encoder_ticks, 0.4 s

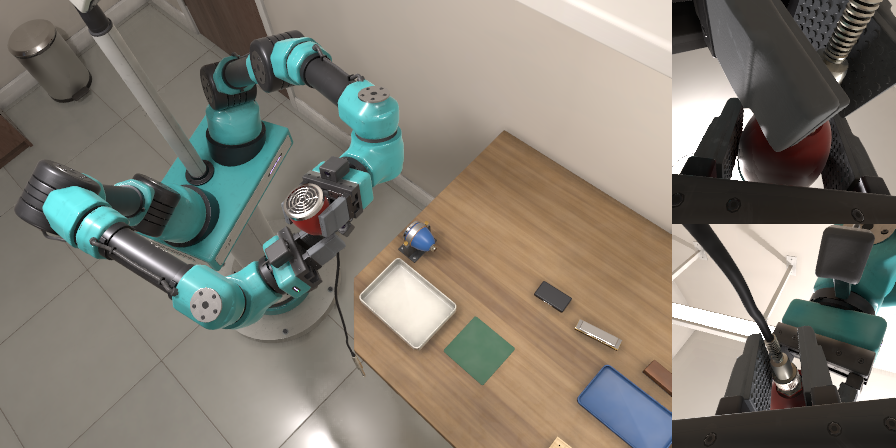R joints 9 14 80 92 63 63, 648 -270 597, 59 76 27, -75 64 -17, 24. L joints -34 52 32 87 65 -94, 629 -277 661, -15 -93 33, 97 -8 22, 60. Camera 952 -580 1396, -33 36 -87, 89 42 -16
2146,2211,2958,3095,2760,2766,24,1660,2644,2413,3039,2784,980,60

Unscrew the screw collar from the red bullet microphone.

2146,2380,2631,2953,3182,3017,24,1660,2645,2411,3038,2785,982,50
